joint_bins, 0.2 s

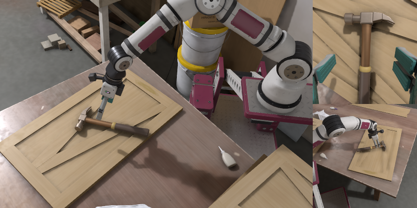R joints 100 57 33 79 -37 38 -140, 391 -676 114, 12 -26 -96, -98 10 -15, 99. Torso joints 421. Camera 1249 -463 1145, -66 -1 -75, -9 99 7

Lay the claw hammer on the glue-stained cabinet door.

128 104 115 166 116 83 149 244 128
